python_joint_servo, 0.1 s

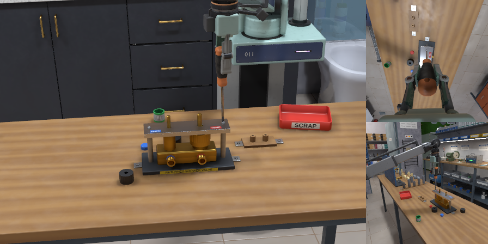R joints 19 109 208 208 0 -109 63, 832 -267 276, 0 0 -100, 99 14 0, 30. Torso joints 503. Base. Camera 2130 -461 798, -89 6 -46, 8 100 -2
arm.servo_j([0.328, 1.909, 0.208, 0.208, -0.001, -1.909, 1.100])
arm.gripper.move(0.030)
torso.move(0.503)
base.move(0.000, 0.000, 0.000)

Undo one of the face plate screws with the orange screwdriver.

arm.servo_j([0.330, 1.909, 0.208, 0.208, -0.001, -1.910, 1.713])
arm.gripper.move(0.021)
